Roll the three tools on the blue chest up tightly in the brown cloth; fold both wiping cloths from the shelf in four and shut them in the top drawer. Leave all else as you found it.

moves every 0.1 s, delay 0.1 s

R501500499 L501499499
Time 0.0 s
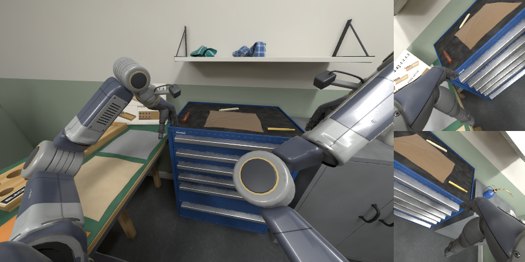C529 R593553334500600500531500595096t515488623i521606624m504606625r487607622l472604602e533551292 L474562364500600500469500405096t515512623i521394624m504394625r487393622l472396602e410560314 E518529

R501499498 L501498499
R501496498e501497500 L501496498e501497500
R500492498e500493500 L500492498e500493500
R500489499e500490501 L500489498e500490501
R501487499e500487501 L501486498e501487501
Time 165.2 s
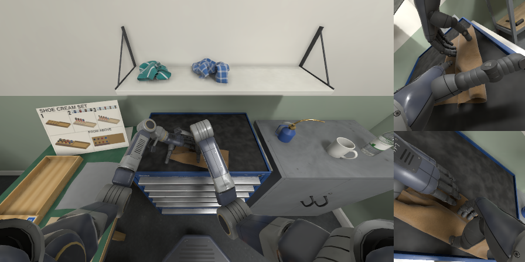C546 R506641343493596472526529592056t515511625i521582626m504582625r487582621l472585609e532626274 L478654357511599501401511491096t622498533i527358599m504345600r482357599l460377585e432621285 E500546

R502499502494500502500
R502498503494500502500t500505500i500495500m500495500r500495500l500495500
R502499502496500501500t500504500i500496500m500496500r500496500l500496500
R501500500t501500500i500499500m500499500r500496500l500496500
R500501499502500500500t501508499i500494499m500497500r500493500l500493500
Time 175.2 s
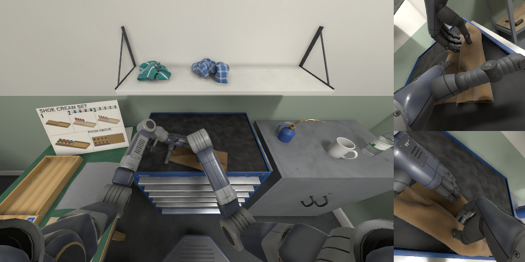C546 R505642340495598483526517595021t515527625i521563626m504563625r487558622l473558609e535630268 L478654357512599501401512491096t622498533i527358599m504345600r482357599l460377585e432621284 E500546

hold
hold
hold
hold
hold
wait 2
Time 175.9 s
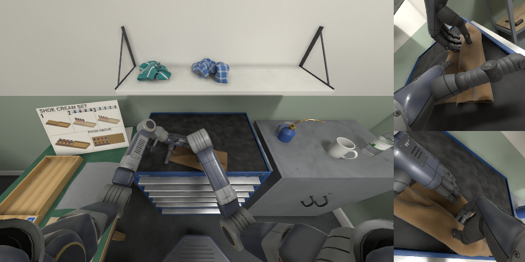C546 R505642340495598483526517595021t515527625i521563626m504563625r487558622l473558609e535630268 L478654357512599501401512491096t622498533i527358599m504345600r482357599l460377585e432621284 E500546

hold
Rr500498500
hold
hold
hold
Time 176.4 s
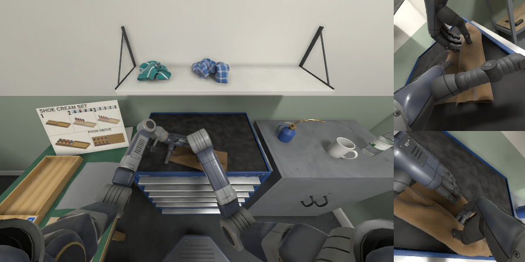C546 R505642340495598483526517595020t515527625i521563626m504562625r487558622l473558609e535630268 L478654357512599501401512491096t622498533i527358599m504345600r482357599l460377585e432621285 E500546

hold
hold
hold
hold
hold
hold
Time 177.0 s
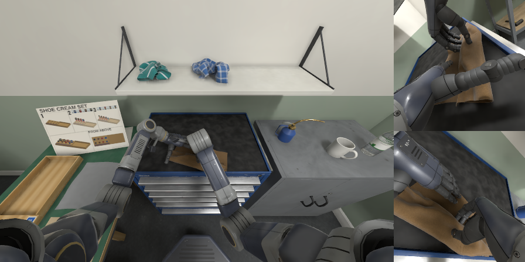C546 R505642340495598483526517595020t515527625i521563626m504562625r487558622l473558609e535630268 L478654357512599501401512491096t622498533i527358599m504345600r482357599l460377585e432621285 E500546

hold
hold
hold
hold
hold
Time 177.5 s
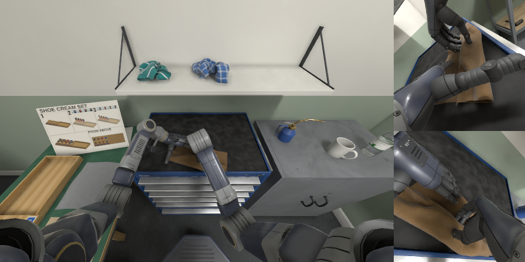C546 R505642340495598483526517595020t515527625i521563626m504562625r487558622l473558609e535630268 L478654357512599501401512491096t622498533i527358599m504345600r482357599l460377585e432621285 E500546

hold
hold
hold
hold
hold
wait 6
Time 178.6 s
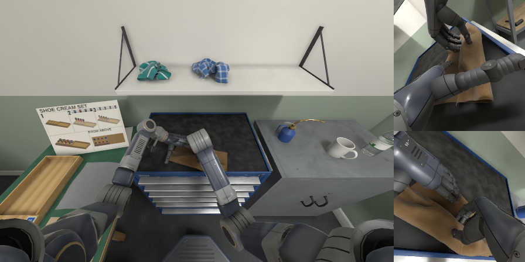C546 R505642340495598483526517595020t515527625i521563626m504562625r487558622l473558609e535630268 L478654357512599501401512491096t622498533i527358599m504345600r482357599l460377585e432621285 E500546

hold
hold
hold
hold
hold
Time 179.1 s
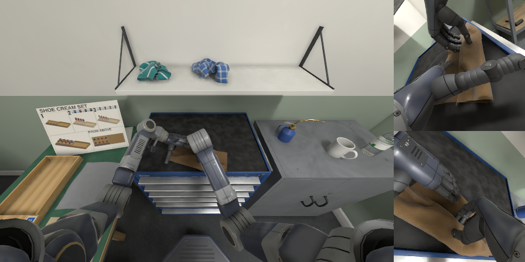C546 R505642340495598483526517595020t515527625i521563626m504562625r487557622l473558609e535630268 L478654357512599501401512491096t622498533i527358599m504345600r482357599l460377585e432621285 E500546

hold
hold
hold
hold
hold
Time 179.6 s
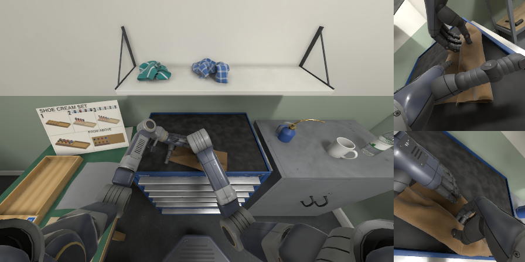C546 R505642340495598483526517595020t515527625i521563626m504562625r487557622l473558609e535630268 L478654357512599501401512491096t622498533i527358599m504345600r482357599l460377585e432621285 E500546

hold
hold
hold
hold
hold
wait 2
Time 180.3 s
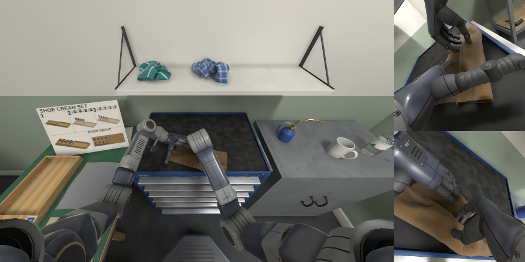C546 R505642340495598483526517595020t515527625i521563626m504562625r487557622l473558609e535630268 L478654357512599501401512491096t622498533i527358599m504345600r482357599l460377585e432621285 E500546

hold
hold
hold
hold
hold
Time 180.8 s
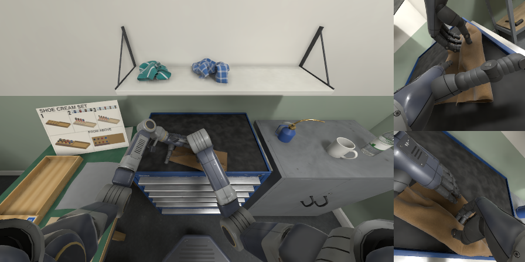C546 R505642340495598483526517595020t515527625i521563626m504562625r487557622l473558609e535630268 L478654357512599501401512491096t622498533i527358599m504345600r482357599l460377585e432621285 E500546

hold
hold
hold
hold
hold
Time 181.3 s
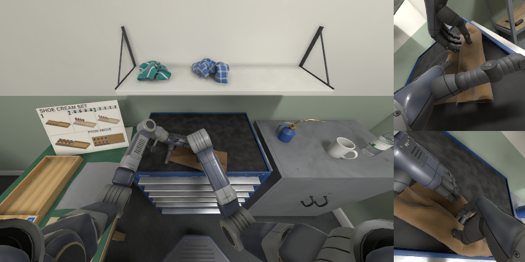C546 R505642340495598483526517595020t515527625i521563626m504562625r487557622l473558609e535630268 L478654357512599501401512491096t622498533i527358599m504345600r482357599l460377585e432621285 E500546

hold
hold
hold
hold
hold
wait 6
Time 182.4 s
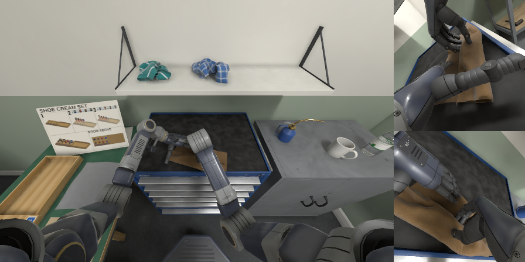C546 R505642340495598483526517595020t515527625i521563626m504562625r487557622l473558609e535630268 L478654357512599501401512491096t622498533i527358599m504345600r482357599l460377585e432621285 E500546

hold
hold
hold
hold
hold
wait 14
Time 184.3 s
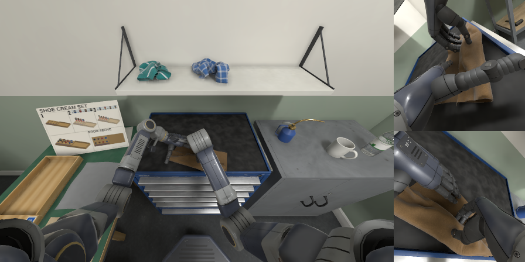C546 R505642340495598483526517595020t515527625i521563626m504562625r487558622l473558609e535630268 L478654357512599501401512491096t622498533i527358599m504345600r482357599l460377585e432621284 E500546

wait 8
L500500499
hold
hold
hold
hold
